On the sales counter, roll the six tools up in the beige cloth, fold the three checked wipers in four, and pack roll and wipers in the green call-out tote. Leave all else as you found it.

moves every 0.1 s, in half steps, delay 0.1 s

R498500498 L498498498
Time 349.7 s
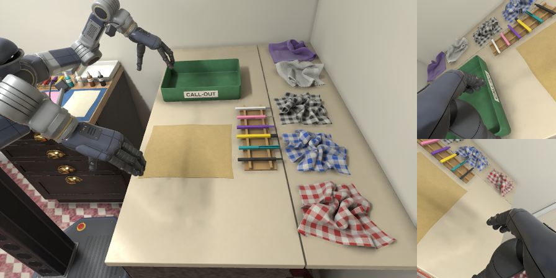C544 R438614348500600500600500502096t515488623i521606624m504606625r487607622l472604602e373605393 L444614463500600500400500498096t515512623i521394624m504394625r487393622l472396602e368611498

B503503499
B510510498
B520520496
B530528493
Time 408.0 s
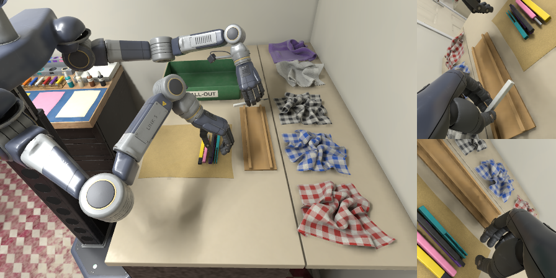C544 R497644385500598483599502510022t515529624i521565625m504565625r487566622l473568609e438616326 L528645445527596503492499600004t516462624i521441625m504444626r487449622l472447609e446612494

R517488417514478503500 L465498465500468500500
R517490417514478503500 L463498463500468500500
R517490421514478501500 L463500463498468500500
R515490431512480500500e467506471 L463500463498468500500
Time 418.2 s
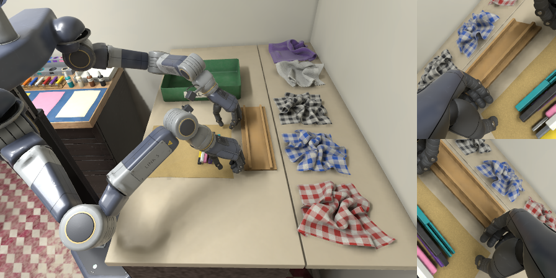C544 R503653377500600500598500522022t515529624i521565625m504565625r487566622l473568609e426627317 L506655426500600500405500530022t515471624i521435626m504435625r487434622l472432609e439628497

R498510500 L498504500
R498508500 L498502502
L498502502
R498502500
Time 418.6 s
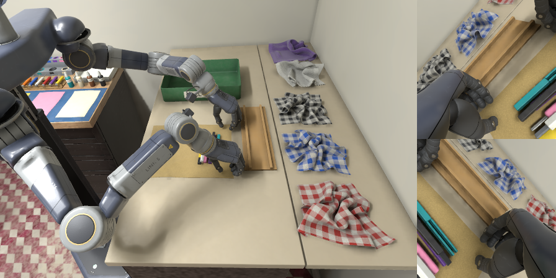C544 R503656377500600500598500522022t515529624i521565625m504565625r487566622l473568609e425629317 L506656426500600500405500530022t515471624i521435626m504435625r487434622l472432609e439628497

hold
hold
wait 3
L498500500
R498500502 L498504500
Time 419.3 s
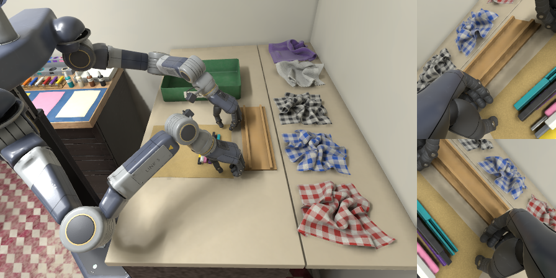C544 R503657377500600500598500522022t515529624i521565625m504565625r487566622l473568609e425629317 L506657426500600500405500530022t515471624i521435626m504435625r487434622l472432609e439628497

R498502502
L496504500
R498500500 L496506502
R498500500 L496506502
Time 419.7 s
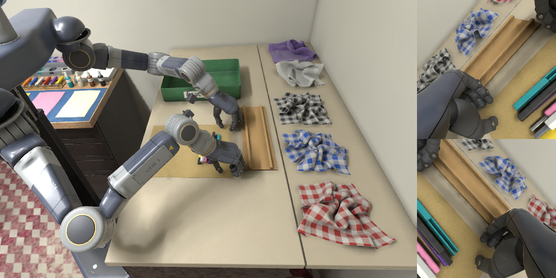C544 R503657377500600500598500522022t515529624i521565625m504565625r487566622l473568609e425629317 L506657426500600500405500530022t515471624i521435626m504435625r487434622l472432609e439629497

R496502502 L496508502
hold
L496508502i500499500
hold
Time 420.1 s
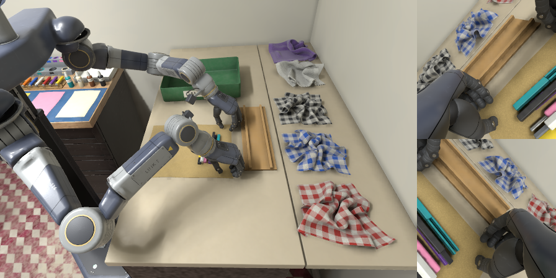C544 R503658377500600500598500522022t515529624i521565625m504565625r487566622l473568609e425630317 L506658426501600500405501530022t515471624i521435626m504435625r487434622l472432609e438629497

R500500502
hold
Li500499500
Le506480510
Lt501501500e511452522
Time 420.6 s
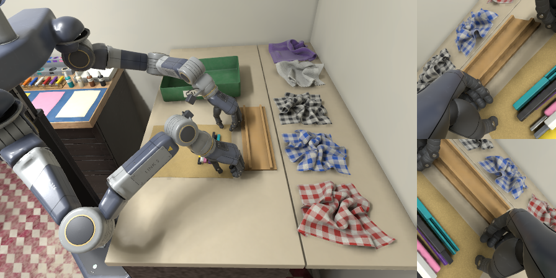C544 R503658377500600500598499522021t515529624i521565625m504565625r487566622l473568609e425630317 L506658426501600500405501530021t514471624i521435625m504435625r487434622l472432609e439627498

Le513438523
Le511434520
Le511432514
Le510434510
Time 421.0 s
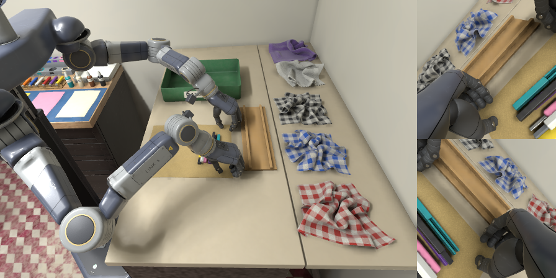C544 R503658377500600500598500522021t515529624i521565625m504565625r487566622l473568609e425630317 L506658426501600500405501530022t515471624i521435625m504435625r487434622l472432609e441616502

Lm501500501e506456504
Ri501501500
hold
Lm500499501
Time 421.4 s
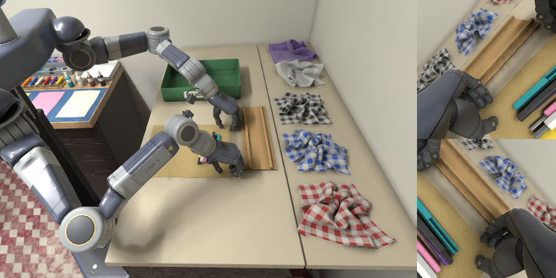C544 R503658377500600500598500522022t515529624i521565625m504565625r487566622l473568609e425630317 L506658426501600500405501530022t515472624i521435625m505435625r487434622l472432609e442607504

Ri500501501 Lt501501501
hold
Lm499498501
R500502500 L498510502
R500504500 L498512502
R500506500i499501500 Lt500502500m500498500
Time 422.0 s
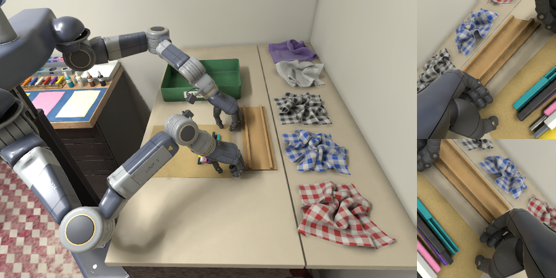C544 R503657377500600500598500522022t515529624i521565626m504565625r487566622l473568609e425630317 L506658426501600500405501530022t515471625i521435625m504435625r487434622l472432609e442607504

R500508500 L498514502
hold
Ri500502500
hold
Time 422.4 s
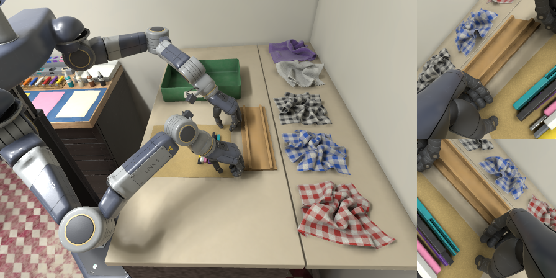C544 R503658377501600500598499522021t514529624i521565625m504565625r487566622l473568609e425630317 L506658426501600500405501530022t515471624i521435625m504434625r487434622l472432609e442607504

hold
Rt501499501 Lm500499501
Rt501502501i500499501m500498501r500496500l500497500 Lt500498501i500502501m500502501r500503500l500503500
Rt500504500i500496500m500496500r500495500l500496500 L496512502t500496500i500504500m500504500r500505500l500505500
R498506500t500505500i500495500r500494500l500496500 L496510502t500495500i500505500m500505500
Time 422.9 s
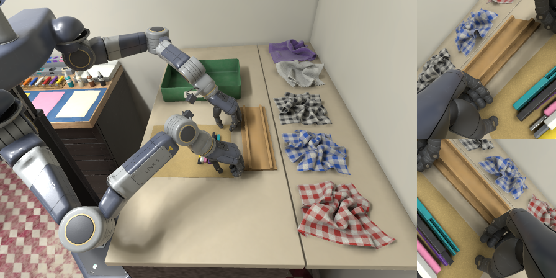C544 R503658377501600500598499522021t515529624i521565625m504565625r487565622l473568609e425630317 L506658426501600500405501530022t515471624i521435625m504435625r487434622l472433609e442607504

Rt500506500i500494500m500495500r500494500l500496500 L498510502t500494500i500507500m500506500r500505500l501505500
Ri500495500m500496500r500494500l500496500 L500508500t500494500m500505500r500505500l501504500
Rt500505500i500495500m500496500r500494500l500496500 Lt500494500i500506500m500505500r500505500l500504500
Rt500506500i500494500m500495500r500494500l500496500 L498508502t500493500i500507500m500505500r500505500l500504500
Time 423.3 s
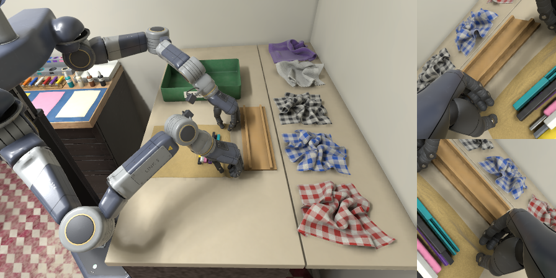C544 R503657377500600500598499522011t515534625i521559626m504559625r487557622l473562609e425630317 L506657426500600500405501530011t515467625i521441626m504441625r487441622l473439609e442607504

R500506498t500506500i500494500m500495500r500494500l500496500 L496506502t500493499i500507499m500505500r500505500l500504500
Rt500506499i500493499m500495500r500494500l500496500 Lt500492499i500507499m500505500r500505500l500504500
Rt500507500i500493499m500495500r500495500l500496500 Lt500491499i500508498m500506500r500505500l500504500
Rt500507500i500494499m500495500l500496500 Lm500505500r500505500l500504500
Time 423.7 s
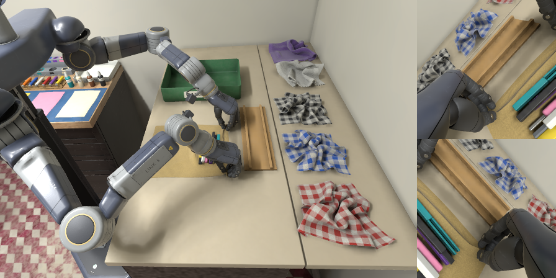C544 R503657377500600500598499522000t515539625i521553626m504554625r487550622l472557609e425630317 L506658426500600500405501530000t515461625i521448626m504447625r487447622l472444609e442607504

Ri500495499m500495500l500496500 Lm500505500r500505500l500504500
Rt500505498i500497499m500498499l500494500 L498508502t500496498m500501499l500505500
Rt501513496i499491497m500495498 Lt501488495i499507497m500503498
R498506498t502520493i498488495m501494497 Lt502481493i498510496m501504498
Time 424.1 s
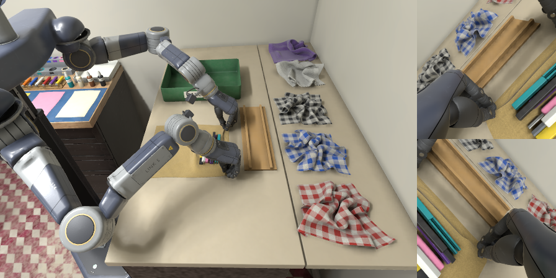C544 R503657377501600500598499522000t514542626i521551626m504550626r487547622l472552609e425630317 L506657426501600500405501530000t515458625i522450626m504452626r487453622l472449609e442607504

Rt503521492i498488495 Lt502480493i498511496m501505498
hold
Rt504521492m500495498 Lt503482493
hold
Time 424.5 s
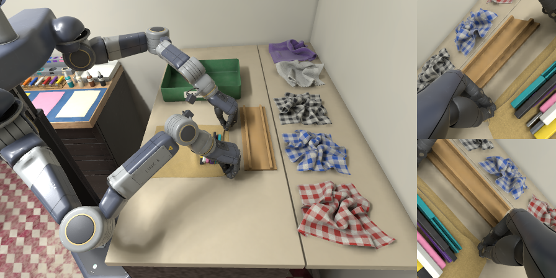C544 R503657377500600500598500522000t513543625i519549625m504548625r487547622l472549609e425630317 L506658426500600500405500530000t514456625i521450625m505453625r487453622l472451609e442607504

hold
hold
hold
R498506498
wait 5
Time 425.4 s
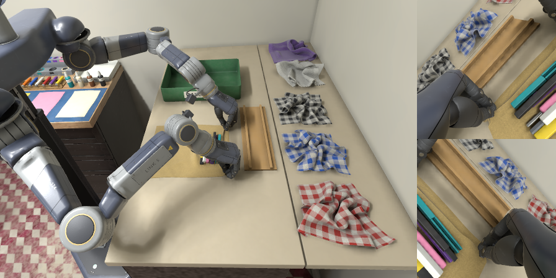C544 R503657377501600500598499522000t512543625i519549625m504548625r487547622l472549609e425630317 L506658426500600500405500530000t514456625i521450625m505452625r487453622l472451609e442607504

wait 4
R498502498 L498504502
R498500498 L498500504
R498494498 L498494504
R498488498 L496488502
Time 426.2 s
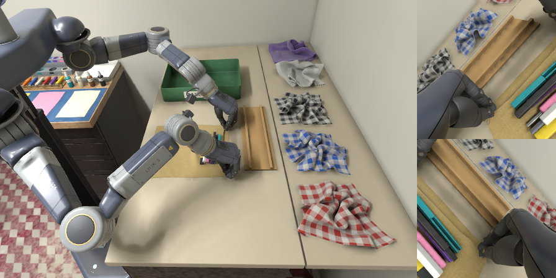C544 R503657377500600500598500522000t512543625i519549625m504548625r487547622l472549609e425630317 L506657426500600500405500530000t514456625i521450625m504452625r487453622l472451609e442606504

R494482500500500498500 L494482500500500496500
R492478500500500494500 L492478502498498494500
R490478500500500490500 L490478502498498492500
R488480500502500488500 L488480502496500488500
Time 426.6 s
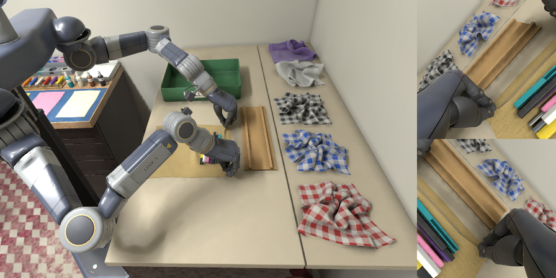C544 R503654377502600500598498522000t512543625i519549625m503548626r487547622l472549609e425629316 L505654426502600499404502530000t514456625i521450625m504452625r487453622l472451609e442606505

R488486500502500488500 L488484502496500488500
R490488502502500490500 L488488502496500490500
R492490502502500492500t503500499i502501500m501502499r500504500l500504500 L490490500496500492500t501501500i500499500m500498500r500496500l500496500
R494492500502500494500 L494494500498500494500
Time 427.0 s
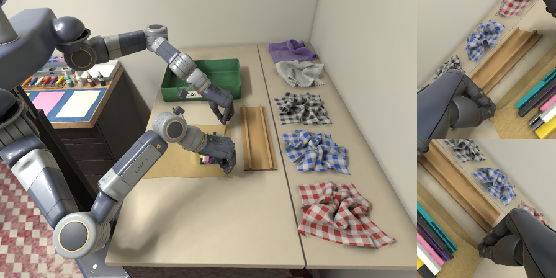C544 R501651377511599502597489522000t512543625i519549625m503548626r487547622l472549609e422631314 L503651426511599497405511529000t514456625i521450625m504452625r487453622l472451609e440606508

Rt502500499i502502501m500502500 L496496500
Rt501502498i501502500 Lt501500499i500499500m499498500
Rt501504498i501501500 Lt501499499
Rt501505499m500499500 Lt501498499
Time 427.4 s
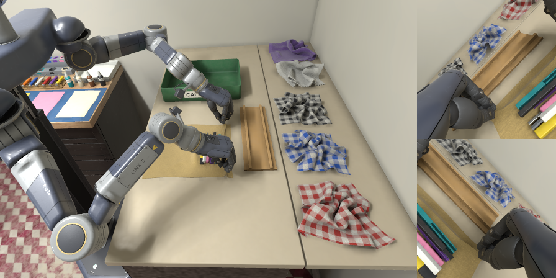C544 R501650377513599503597486522000t513541625i521550626m504551625r487551622l472553609e421632314 L503650426513599496405514529000t514459625i521451625m504450625r487449622l472447609e439606509

Rt501506498i500498499 Lt501496499i500499500m500501500
Rt501505499m500498499
hold
R498500498 Lt502497499i500498500
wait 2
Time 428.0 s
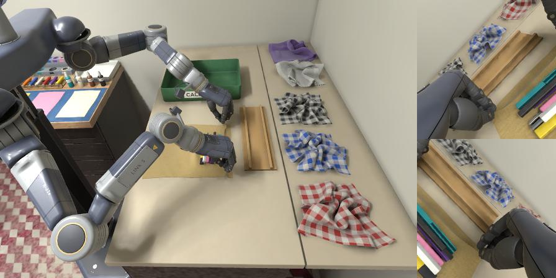C544 R501650377513599503597486522000t513543624i522551625m503550625r487551622l472553609e421632314 L503650426513599496405514529000t513459625i521452625m504450625r487449622l472447609e439606509

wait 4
Li501498501
hold
Lt501497499
Lt501497499i500499500
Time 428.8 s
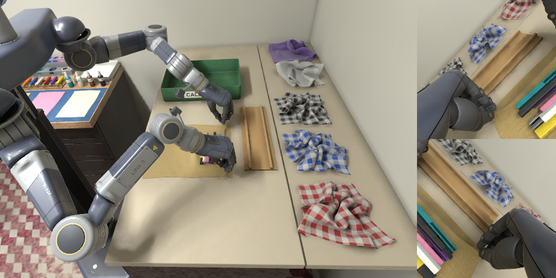C544 R501650377513599503597487522000t513543624i522551625m503550625r487551622l472553609e421632314 L503650426513599496405514529000t513459624i522449626m504450625r487449622l472447609e439606509

hold
Lt501497499i500500499
Lt501497499
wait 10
Li500498500
hold
hold
hold
Li501498500
Lt501497499
Li501497500
hold
hold
hold
Li500498500
hold
hold
Lt501496499
hold
hold
Lt501497499i501497501
Rt501501499i499501500m500502500r500503500l500503501 Lt501500499i501494501m500497500r500497500l500497501
Rt501488501i501512502m500509501r500512501l498511502 Lt501512501i502484502m500488501r500488501l498487502
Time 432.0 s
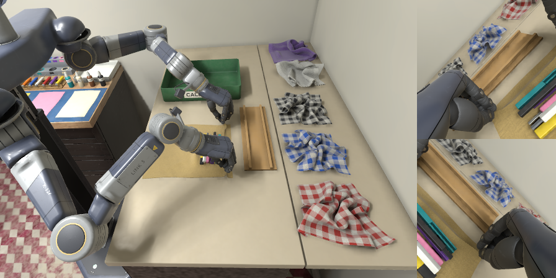C544 R501650377513599503597487522000t513543624i522551625m503550625r487551622l472553609e421632314 L503650426513599496405514529000t513459624i522451625m504450625r487449622l472447609e439606509

Rt501475501i502522502m499524501r500523501l499520501 Lt501524501i502473502m499478501r500477501l499478501
Rt501473500i500525500m501525500r500525500l500520500 Lt501526500i500478499m500476500r500475500l501476499
Ri499517499m501519499r500516499l501514499 Lt500517499i499482498m501484499r500483499
Rt501492499i498509498r500508499l501510499 Lt500508499i498492498m501491499
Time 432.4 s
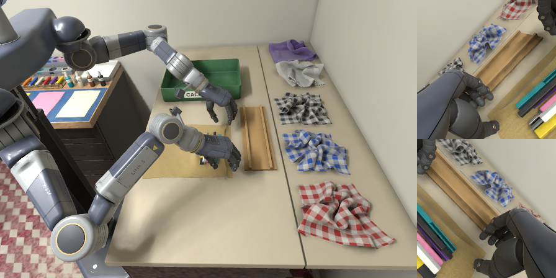C544 R501650377513599503597487522039t515520625i523573627m503573626r487575623l471573610e421632314 L503650426513599496405514529039t514481625i523427627m503427626r487426622l472424610e439606509

Rr500502499l501506499 Lt500502500
Ll500499500
hold
Lt501499500i499501500
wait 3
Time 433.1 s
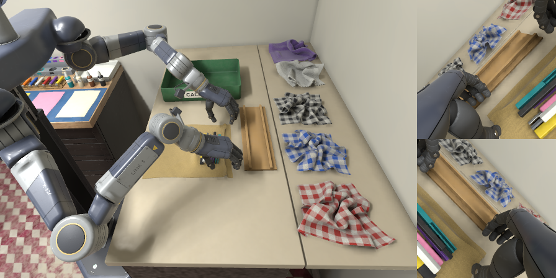C544 R501650377513599503597487522049t515515624i521579625m504578625r487579621l472581609e421632314 L503650426513599496405514529049t515485624i521422625m504422625r487422622l472419609e439606509

hold
R496500502498500502500 L498502500500500502500
R496502502498500506500 L496504500502500506500e504492496
R496508502498500510500 L496506500504502510500e508486490
R494510504497500514500 L498510500503502514500
R494512504497500516500 L496514500503500516500
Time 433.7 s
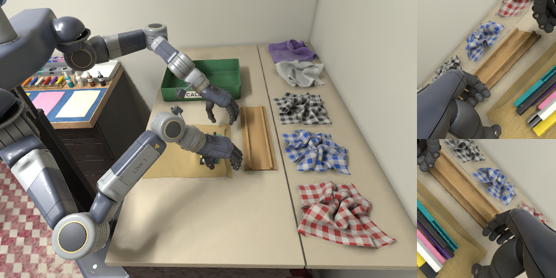C544 R500651377507600501597493522049t515515624i521579625m504578625r487579621l472581609e423630315 L502651426507600498405508530048t515485624i521422625m504422625r487422622l472419609e440604507

R494512504497500514500 L496514500503500514500
R494514504498500510500 L496514500504500510500
R496516502498500506500e506494502 L496514500502500506500
R496514500 L496514500
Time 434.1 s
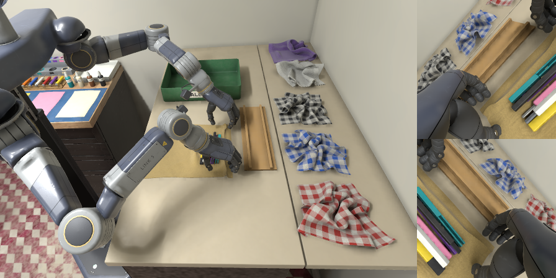C544 R499654377498600500598502522049t515515624i521579625m504578625r487579621l472581609e425629316 L502654426498600500405498530048t515485624i521422625m504422625r487422622l472419609e442605505

R498510500 L496512500
R498508500 L498508500500500500500
R498506500 L500504502
L498502500
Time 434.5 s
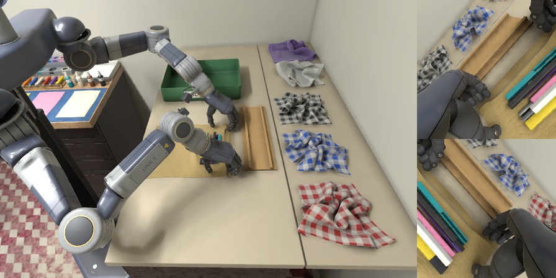C544 R499657377497600499598503522049t515515624i521579625m504578625r487579621l472581609e425630316 L501657426497600500405497530048t515485624i521422625m504422625r487422622l472419609e442606505

hold
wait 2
R498502500 L498502502
R498504500 L498504502i500499500
hold
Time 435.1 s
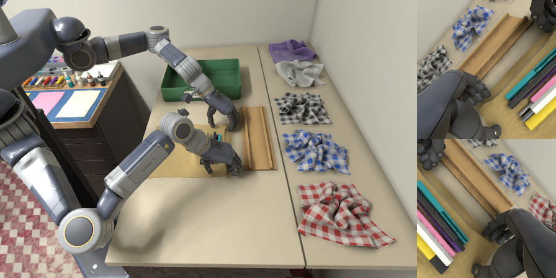C544 R499657377497600499598503522049t515515624i521578625m504578625r487579621l472581609e424630316 L501657426497600500405497530048t515485624i521422625m504422625r487422622l472419609e442606505

L498506500
R498504500
Ri500500501
R498506500m499501501
Li501499501m500499501
hold
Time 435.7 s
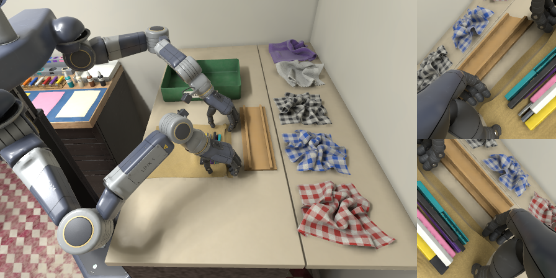C544 R499657378498600499598502522048t515515624i521578626m504578625r487579621l472581609e424630316 L501657426498600500405498530048t515485624i521422626m504422625r487422622l472419609e442607505

Rm500501501
hold
L498508500
Rt500505500i500494500m500495500r500495500l500495500 Lt500495500i500505500m500505500r500505500l500505500
Li500506500
R496506500i500493500m500495500r500495500l500495500 L496506502i500506500m500505500r500505500l500505500
Rt500504500i500493500m500495500r500495500l500495500 Lt500496500i500507500m500505500r500505500l500505500
